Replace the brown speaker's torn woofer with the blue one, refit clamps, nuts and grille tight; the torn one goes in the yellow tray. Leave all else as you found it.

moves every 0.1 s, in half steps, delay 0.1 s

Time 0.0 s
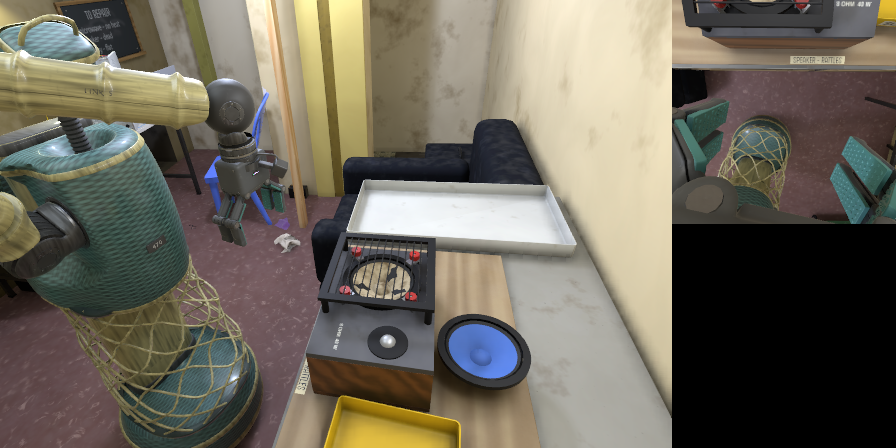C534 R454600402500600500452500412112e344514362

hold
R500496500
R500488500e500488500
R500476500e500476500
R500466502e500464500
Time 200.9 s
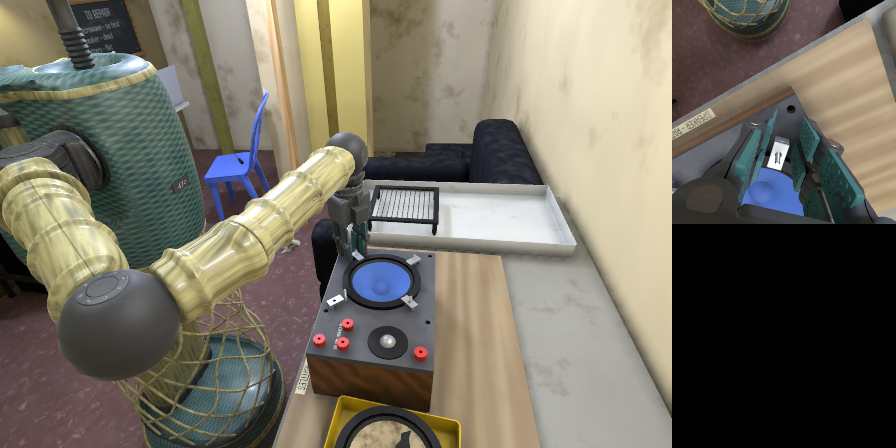C534 R499633422500600500584500554027e437575319

R500496500
R500478500
R498458498500496500500e496486496
R492450477500468500500e479482480
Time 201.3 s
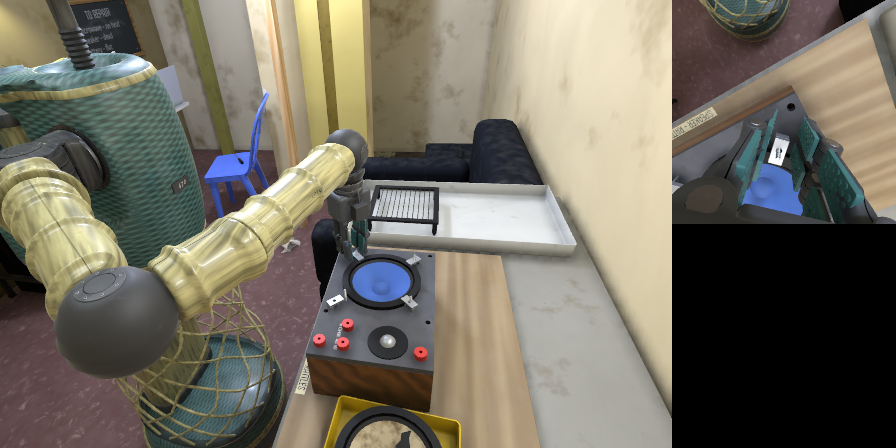C534 R499629422500600500584500555027e437574319

R484456451500436500500e462482467
R475470430500420500500e443488452
R472484420500414500500e434496447
R472496416500412500500e428504447
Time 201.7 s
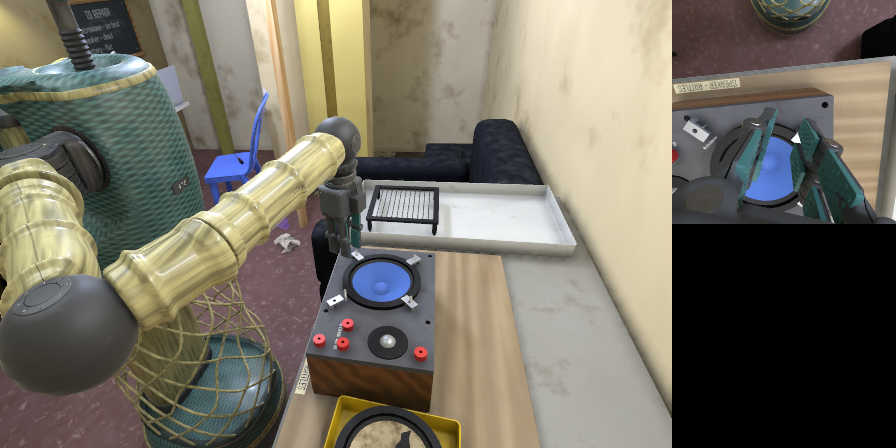C534 R494621408500600500543500590027e426570309

R472498414500410500500e426508448
R472500414500410502500e423508450
R472500416500412502500e423504454
R472504422500416500500e429508463
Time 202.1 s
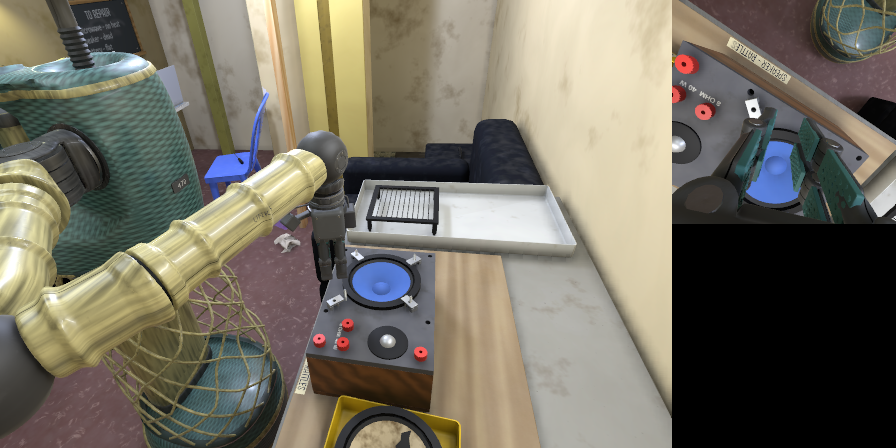C534 R489622392500600501486499599027e413571301

R480508440498436500500e446508472
R487520463498458500500
R495520486498480500500
hold
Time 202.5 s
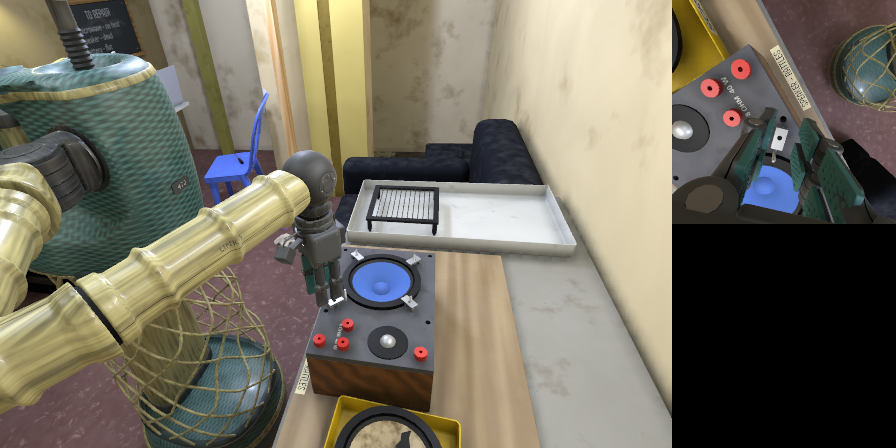C534 R485624380501600500447500585027e401573295

R500500502500500502500
R500498502
hold
R502502502
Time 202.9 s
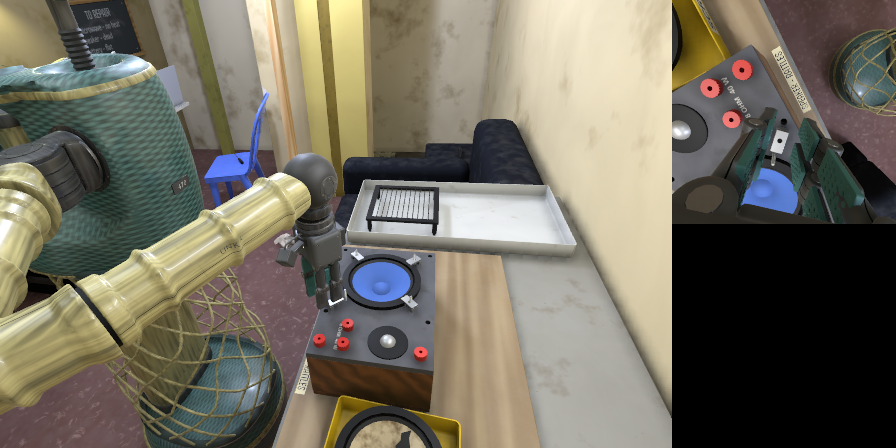C534 R485624380500600500446500584027e401573294

R500514502
R500528502
R500534502500502500500
R500530502
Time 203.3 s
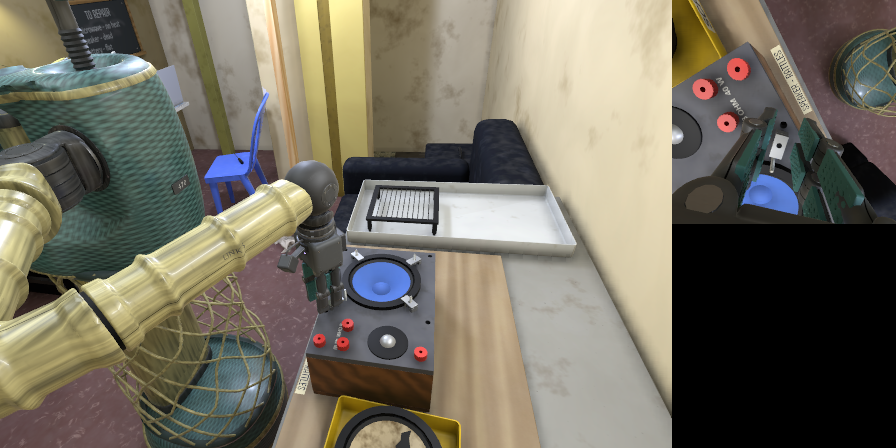C534 R485629380500600500447500585027e401575294

R500520502
R500512502
Re500508500
hold
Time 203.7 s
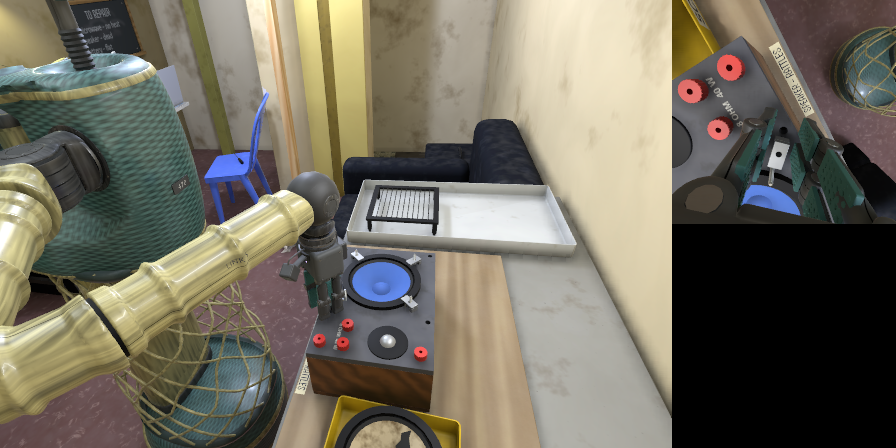C534 R485633380500600500447500585027e401576295

hold
R500500500500500500473
hold
hold
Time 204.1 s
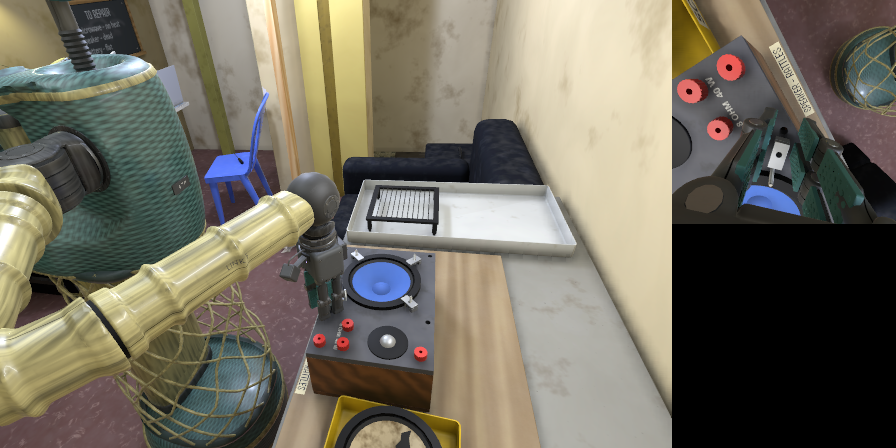C534 R485633380500600500447500585021e401577295

hold
hold
hold
R500478502
R502458502
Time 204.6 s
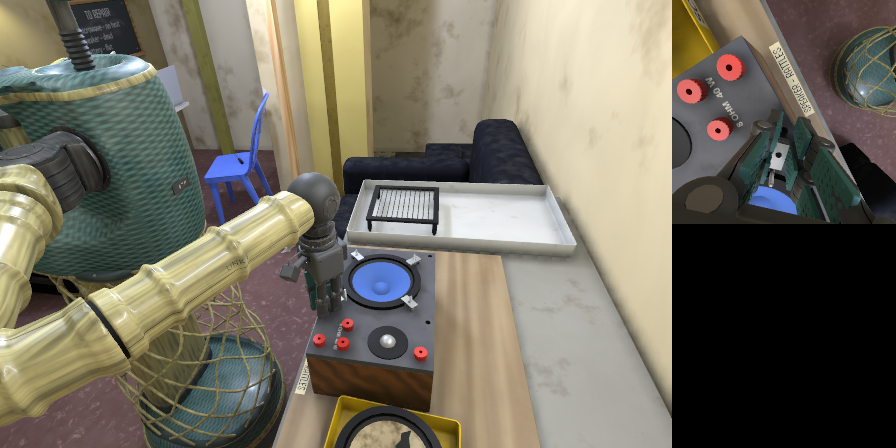C534 R485633380500600500447500585015e401577294

R511452509e514484505
R523460516500498500500e525490512
R527490518e527498512
R523518516e523506510
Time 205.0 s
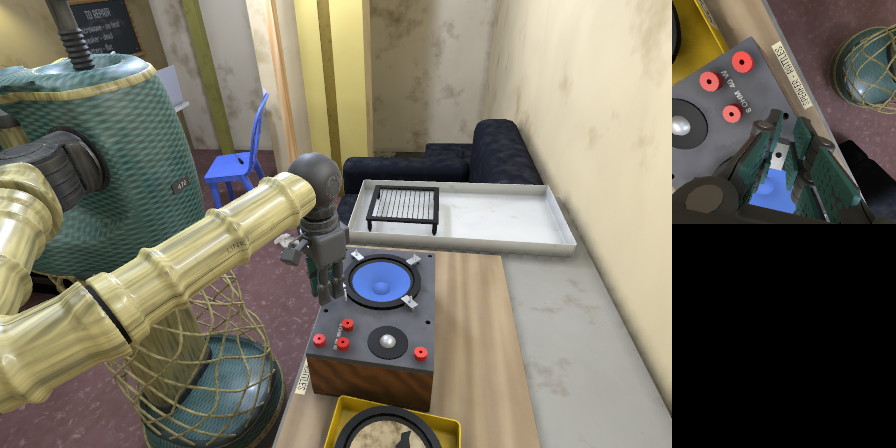C534 R489624382500600500446500584015e405573297

R511520509e512510507
hold
hold
hold
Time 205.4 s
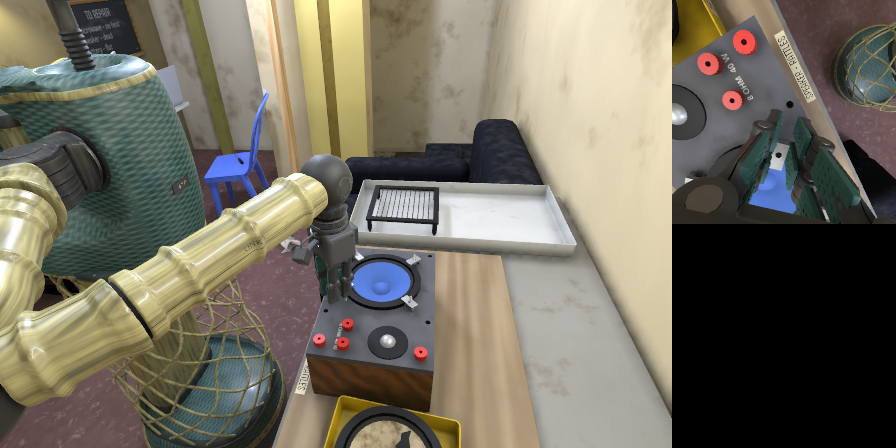C534 R491627384500600500446499584015e407574297

hold
R502500502
R502502500
R502506500
R500508502
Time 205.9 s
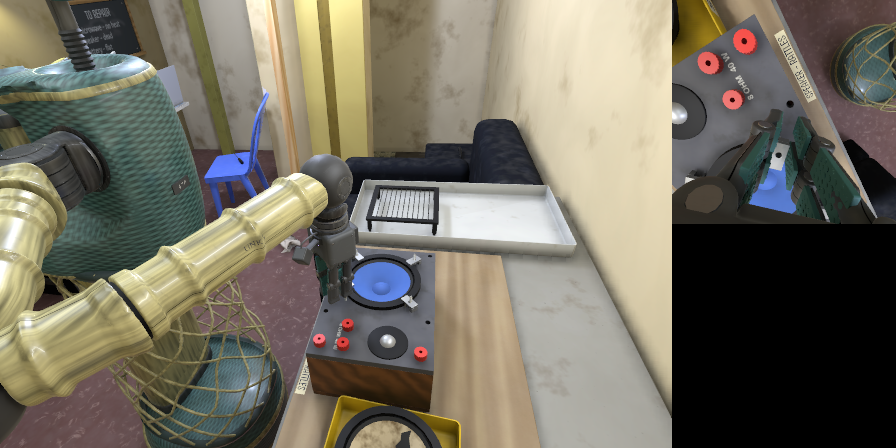C534 R491627384500600500446500584015e407575297

R500510502
R500510502
R500510500
R500510500
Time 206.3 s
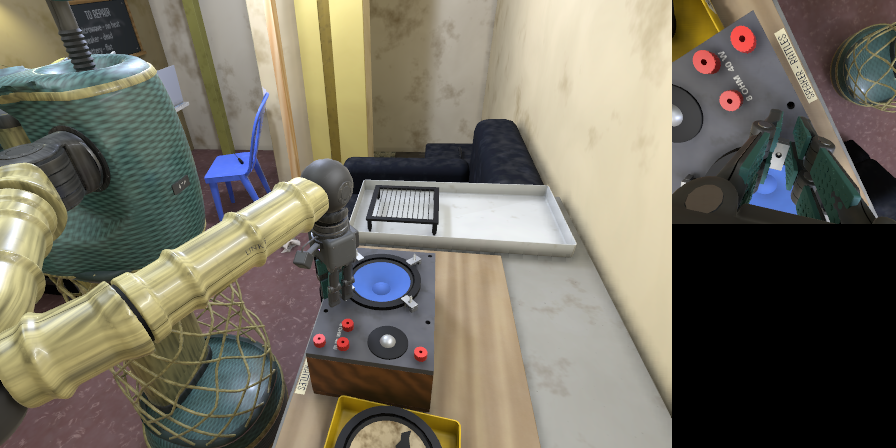C534 R491629384500600500446500584015e407575297

R500510500
R498510502
R498510502
R500510502
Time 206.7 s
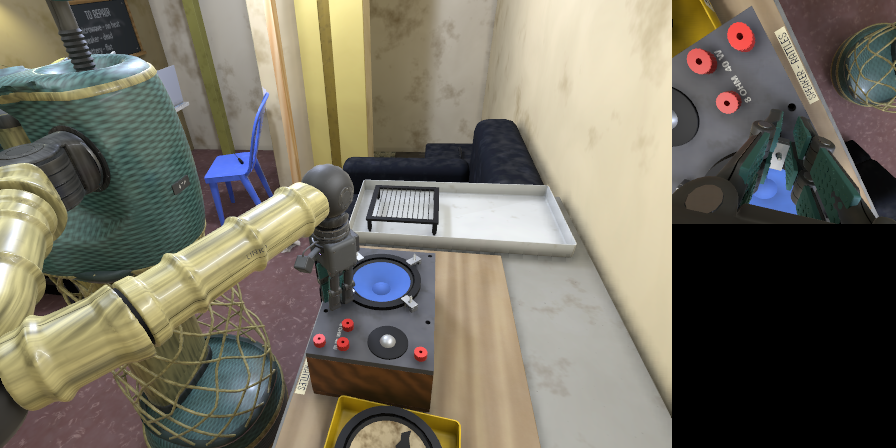C534 R491632384500600500446500584015e407576297

R500506500
hold
hold
R500500502
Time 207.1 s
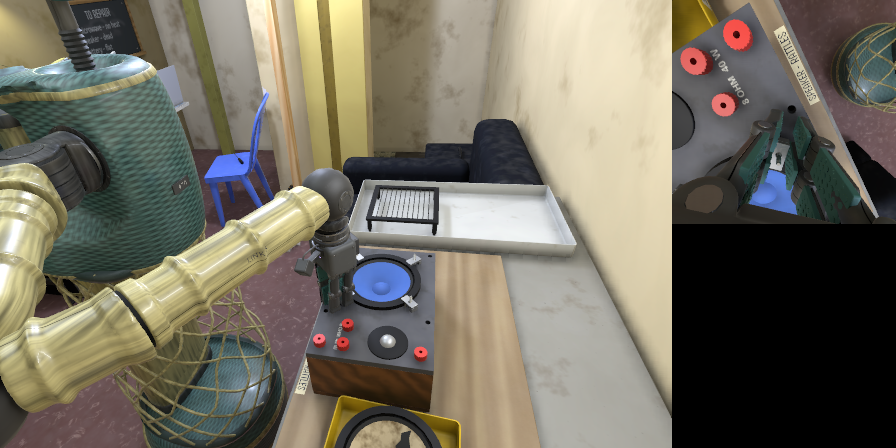C534 R491633384500600500446500584015e407576297

R500500502500500500512
hold
hold
hold
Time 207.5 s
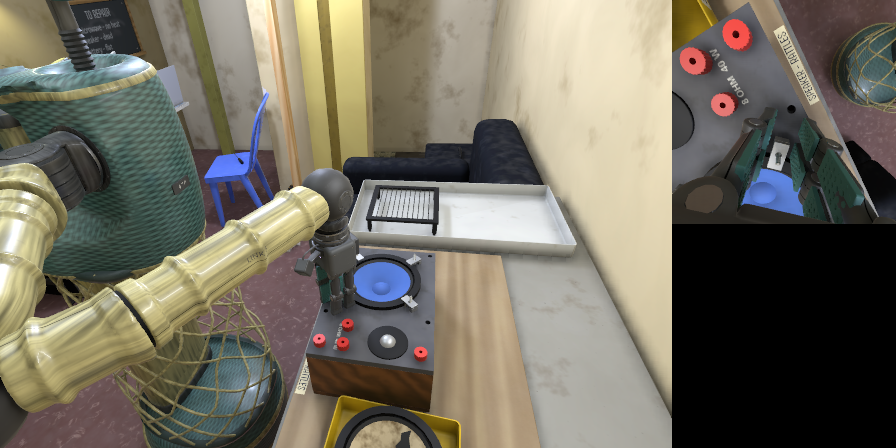C534 R491633384500600500446500584027e407576297

R500496500
R500482502e500500500
R500464500500502500500e498490498
R497454490498516500500e490482493
R490452473498536500500e477482488
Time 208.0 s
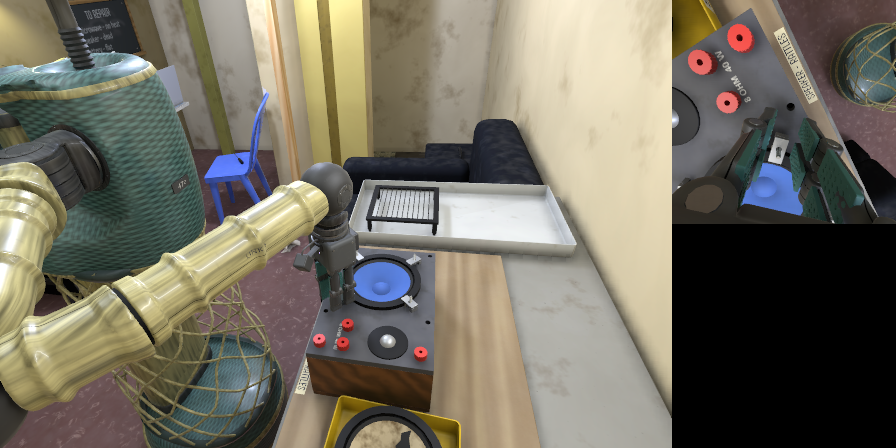C534 R491629384500600501447500585027e407575297

R482462443500558500500e450486476
R472484418500574500500e428494469
R471496410500576500500e420494468
R474504420500568500500e428500473
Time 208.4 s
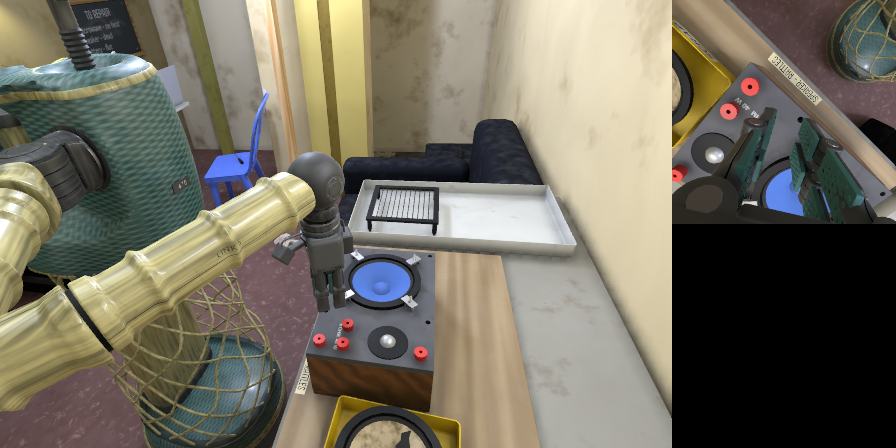C534 R486622370500600500491500600027e392572291

R484516451498546500500
R493524479498524500500
R498522496498510500500
hold
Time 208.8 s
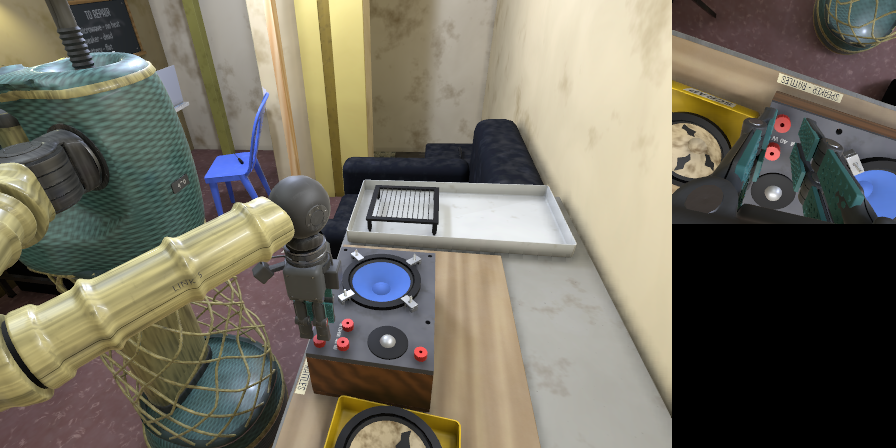C534 R483625360500600500520500598027e386573289

R500498500500500500500
R500498502
R500500502
R500512502
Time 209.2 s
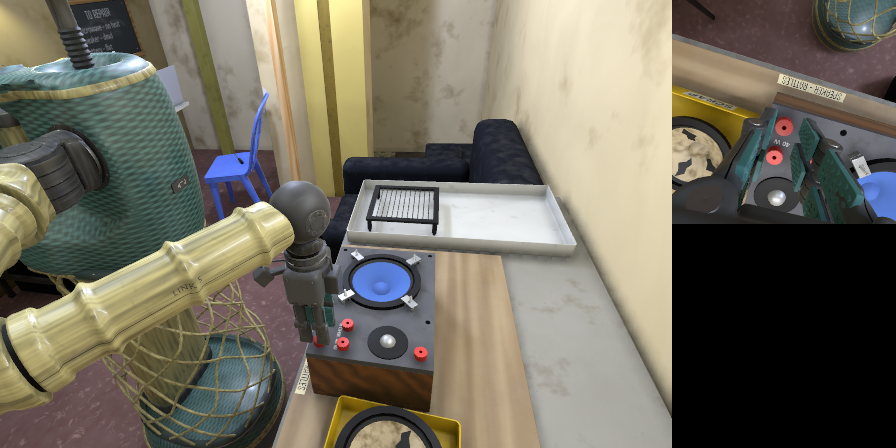C534 R483626360501600500522500598027e386573289

R498522502
R498526502
R500524502
R500520502e500512500
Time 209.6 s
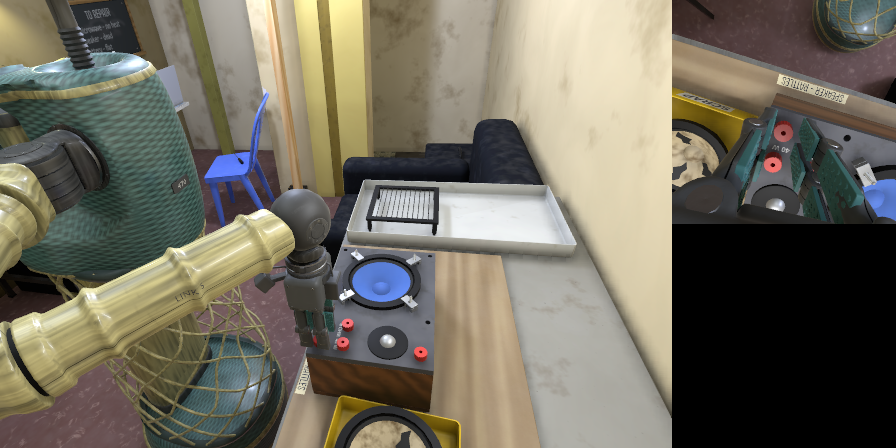C534 R483630360501600500521500598027e386575289

R500512502e500510500
R500504500e500504500
R500500500500500500473
hold
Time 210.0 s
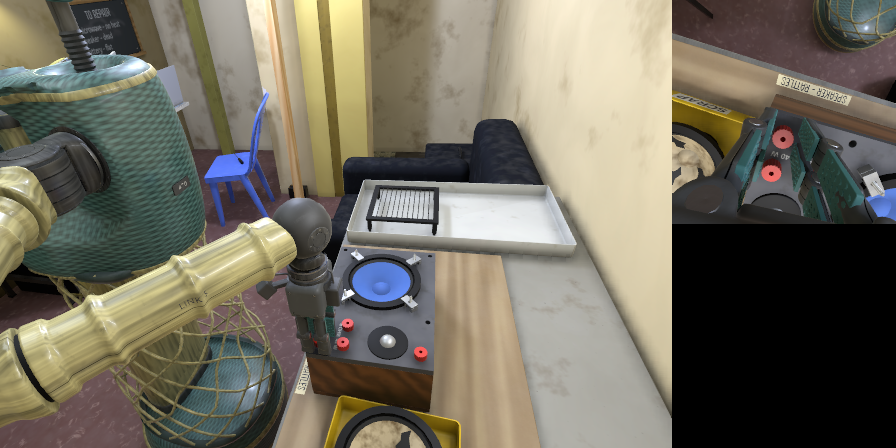C534 R483633360500600500521500598027e386576289

hold
hold
hold
hold
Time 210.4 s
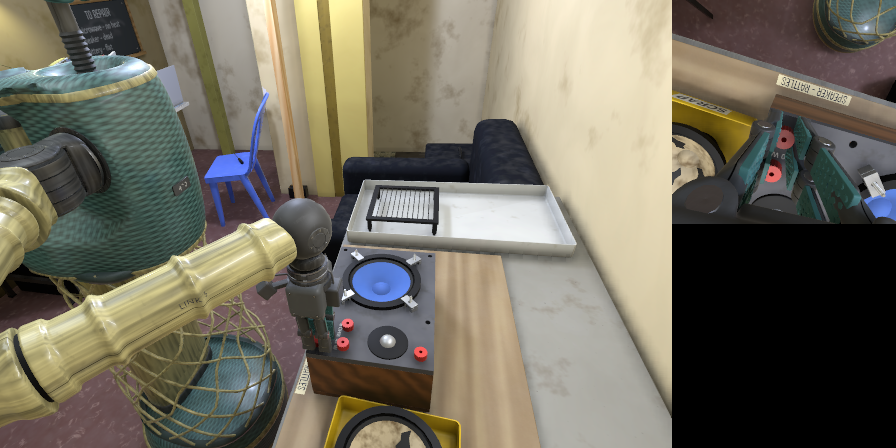C534 R483633360500600500521500598016e386576289

hold
hold
R500480502
R502460504500496500500
R509446521500482500500e520486505
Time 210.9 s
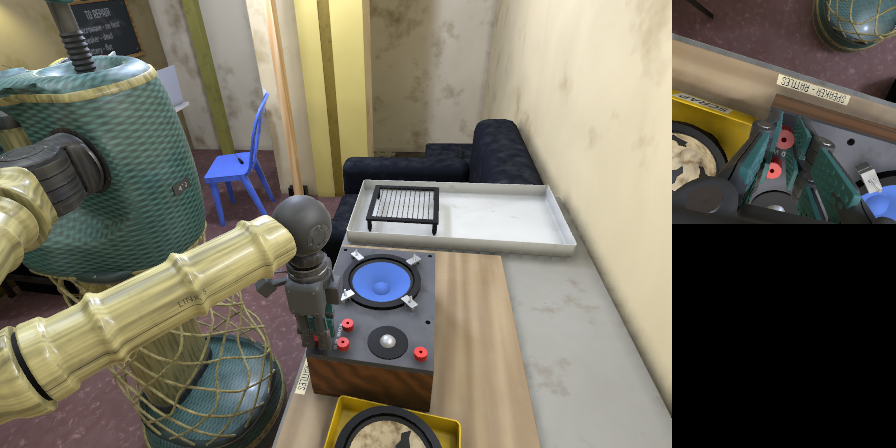C534 R483630360501600500521500598015e386575289

R517446541500468500500
R531462568500456500500
R540482589498450502500e586492532
R543496593498452500500e593502541
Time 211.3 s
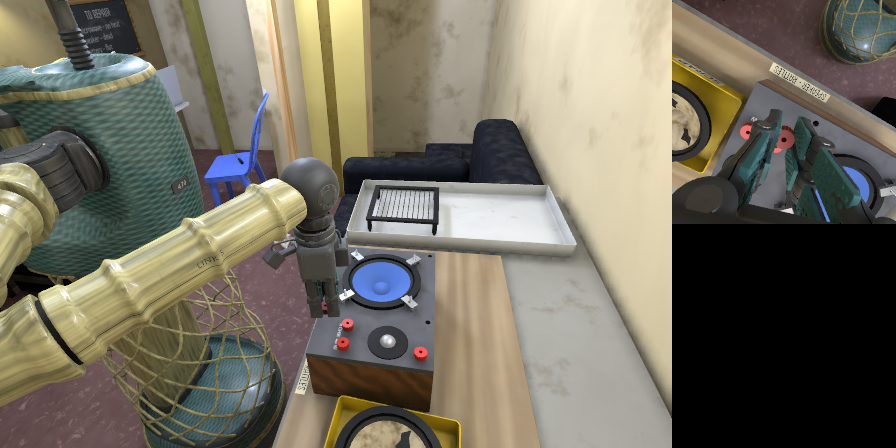C534 R489620373500600500490500600015e399571294

R540504585500456500500e579504538
R524516558502468500500
R510524531502482500500
R503518510
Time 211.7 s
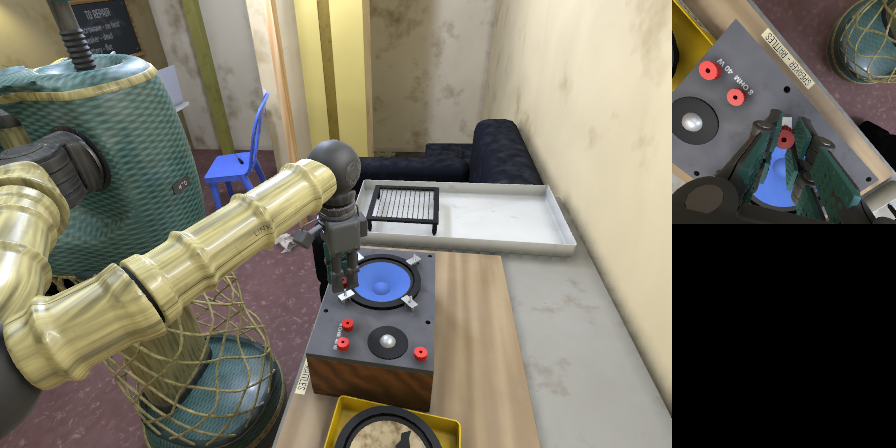C534 R495623386500600499467500595015e411572299

R500508502500498498500
R500500500
hold
hold
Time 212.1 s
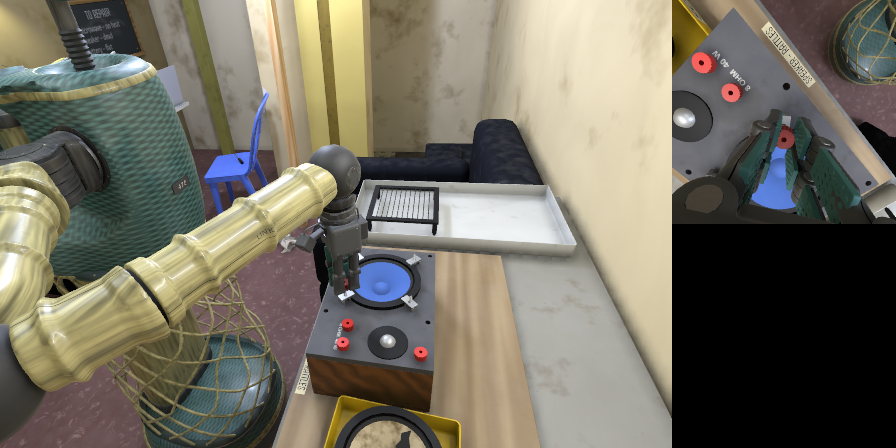C534 R495624387501600500466500594015e411573300

hold
R500502500
R500506500
R500508502
R500508502
R500508502
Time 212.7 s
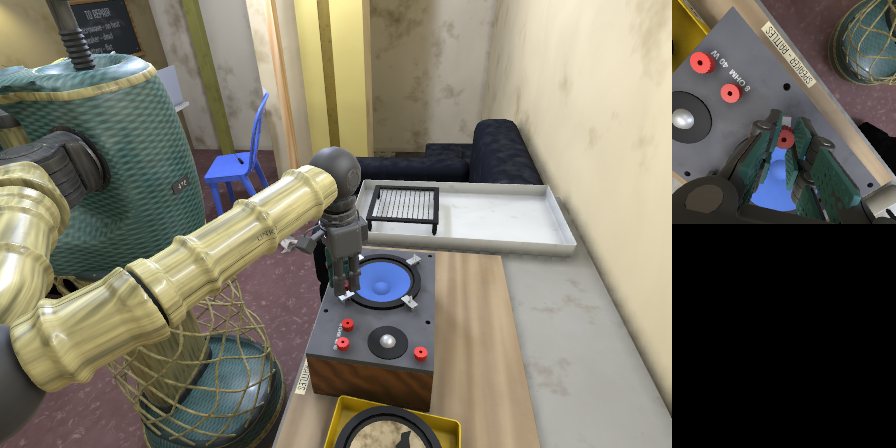C534 R495626387501600500466500594015e411573300

R500510500
R500510500
R500510502
R500508502e500512502
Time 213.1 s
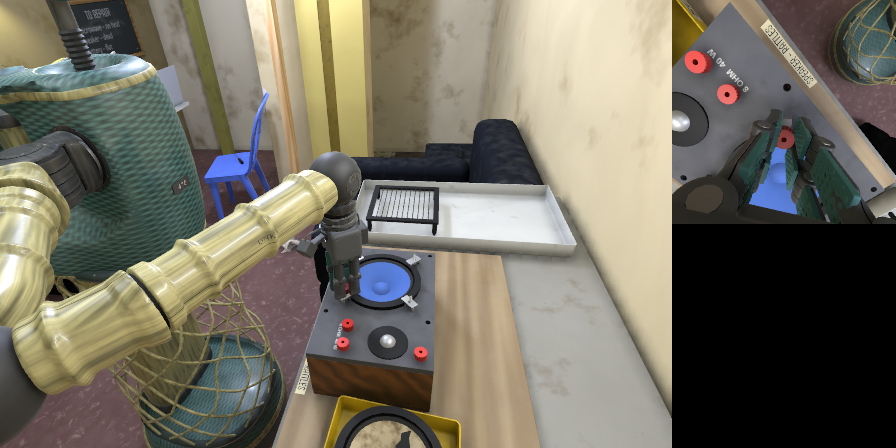C534 R495628386501600500466500594015e411574300

hold
hold
hold
R502500502500544500500
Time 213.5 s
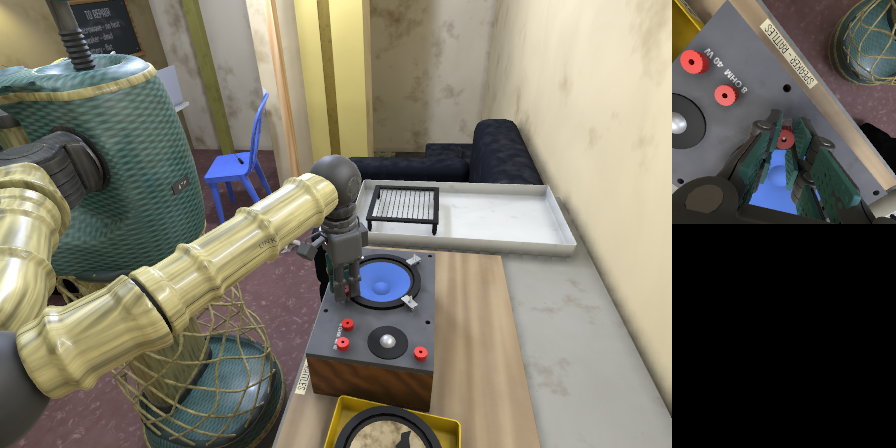C534 R495629386501600500466500594015e411575300

R502500502500588502500e504500502
R502500502500604500500
R500500502500602500500e502502502
R500500502500602500500
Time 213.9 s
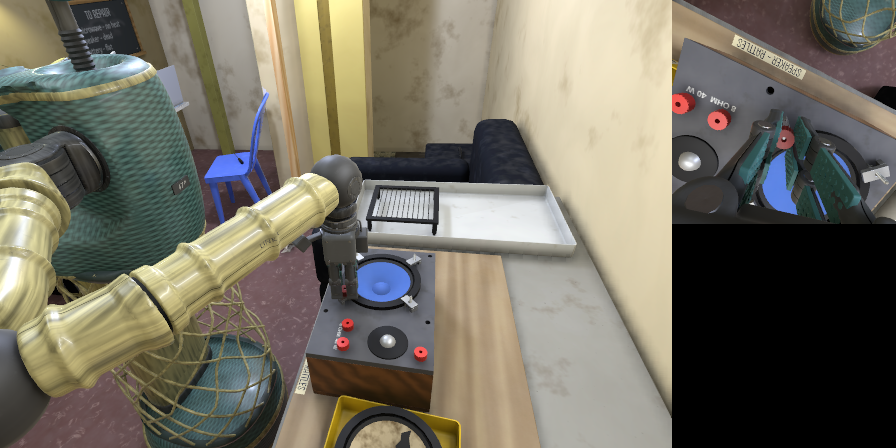C534 R495629386500600500515500599015e411575300

R500500502500602500500
R500500502500602500500
R500500502500600500500
R500500502500600500500
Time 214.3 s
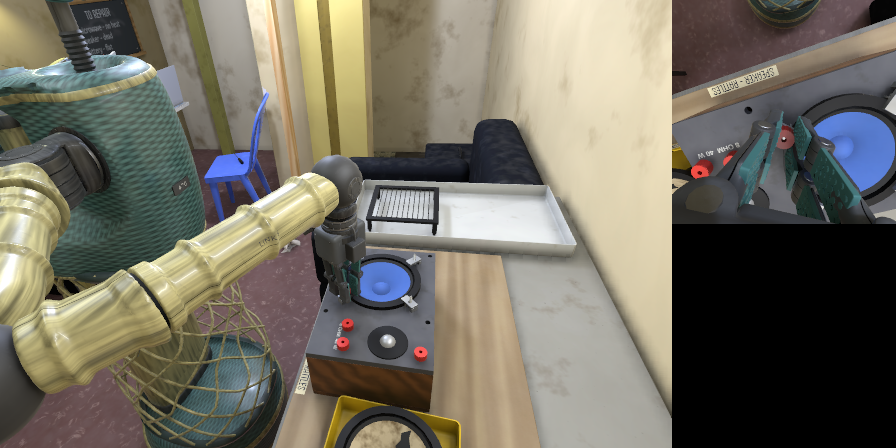C534 R495629386500600500579500561015e411572300

R500500502500600500500
R500500502498602500500
R500500502498602500500
R500500502498602500500
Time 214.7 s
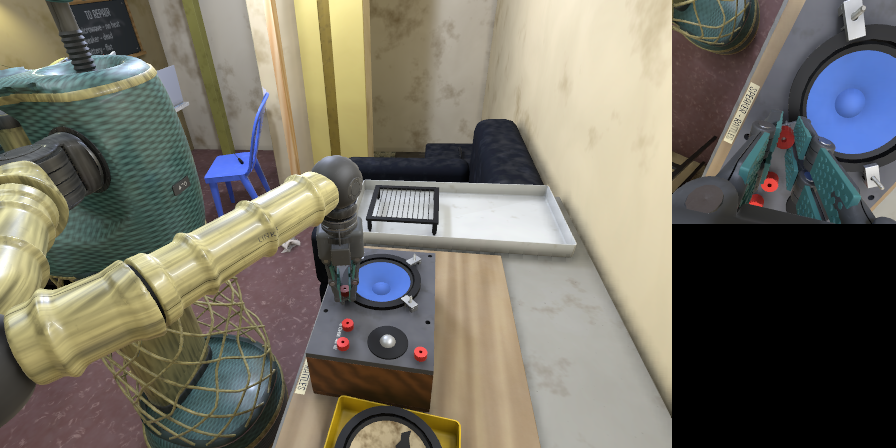C534 R495629386500600500600500491015e411568300

R500500502498600500500
R500500502498602500500
R500500502498602500500
R500500502498600500500
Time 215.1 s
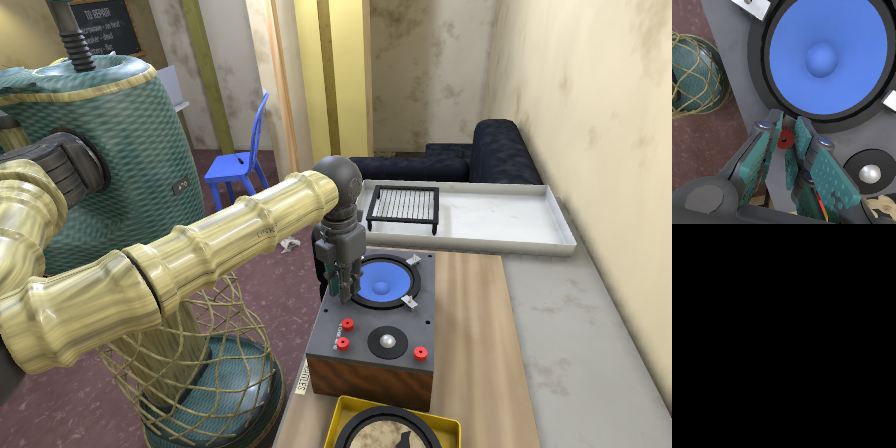C534 R495629386500600500566500425015e411564300

R500500502498602500500e504594496
R500500502498602502500e504604496
R500500502500614500500e502570498
R500500502500612500500e502526502
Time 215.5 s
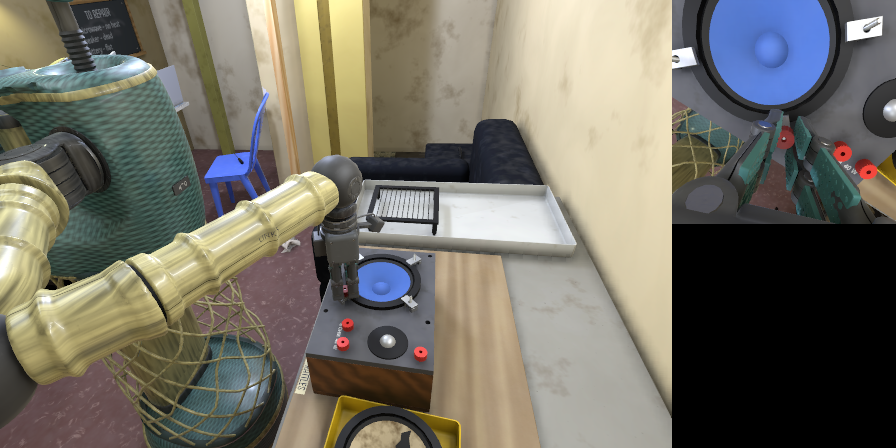C534 R495629386500600500501500400015e411572300

R500500502500604500500
R500500502500600500500e502500500
R500500502498600500500e504504498
R500500502498602500500e502502500
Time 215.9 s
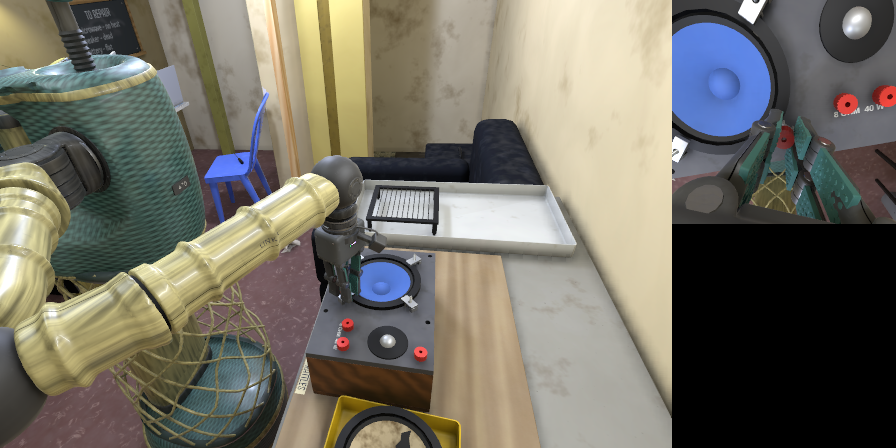C534 R495629386500600500429500430015e411574300

R500500502498602500500e502498500
R500500502498570500500
R500500502498530500500
hold
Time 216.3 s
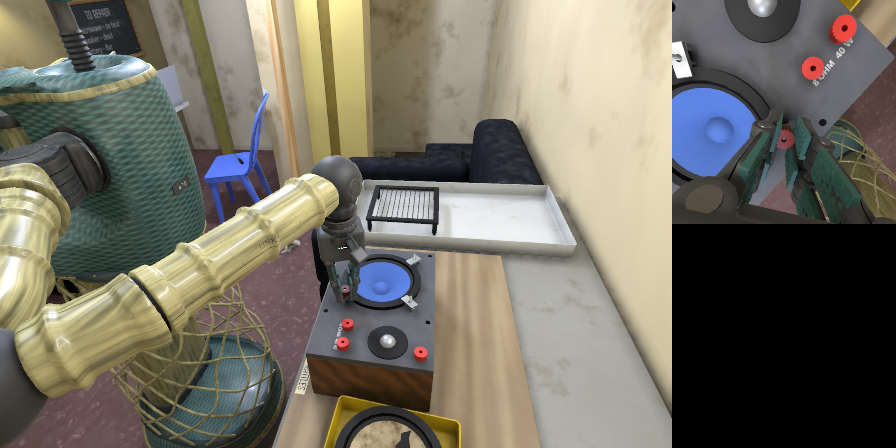C534 R495629386500600500401500489015e411574300

hold
R500500502500484500511
R500500502500464500500e502504500
R500500502500436500500e502504502
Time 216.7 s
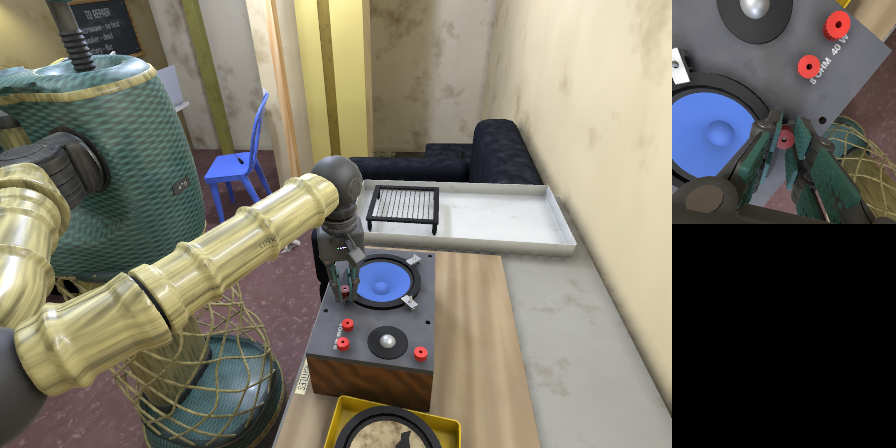C534 R495629386500600500401500488015e411574300

R500500500500412500500e502504502
R500498500500400500500e500504500
R500500500500398500500
R500498502500398500500e500496500
